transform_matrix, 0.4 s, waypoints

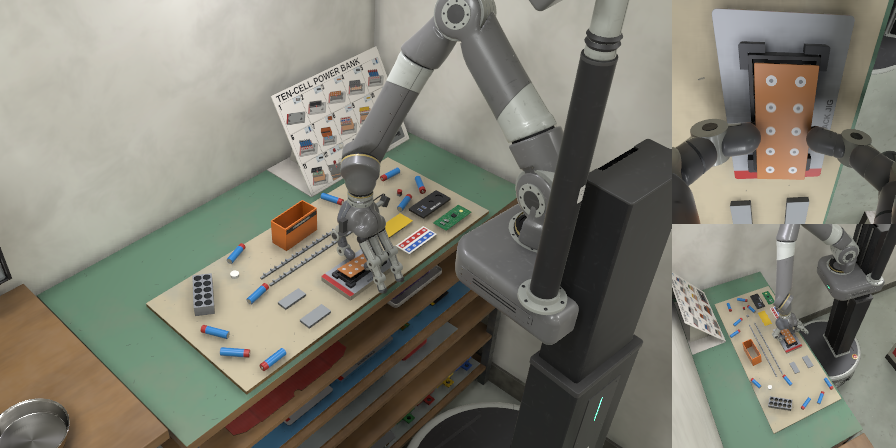R 427 185 48, -9 7 -99, -99 -11 8, 36, tips 0 -31 158, 30 102 173, 0 28 160, -30 103 173. Base. Camera -597 1072 1278, 61 -48 -63, -63 -78 0
matrix: 0.102 -0.991 -0.089 0.427 -0.992 -0.108 0.070 0.185 -0.079 0.081 -0.994 0.048; gripper: 0.036; thumb: 0.000 -0.031 0.158; index: 0.030 0.102 0.173; middle: 0.000 0.028 0.160; ring: -0.030 0.103 0.173
base: 0.000 0.000 0.000

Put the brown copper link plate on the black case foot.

matrix: 0.102 -0.991 -0.087 0.428 -0.992 -0.108 0.072 0.187 -0.081 0.078 -0.994 0.046; gripper: 0.021; thumb: 0.000 -0.027 0.157; middle: 0.000 0.023 0.158; ring: -0.030 0.104 0.172
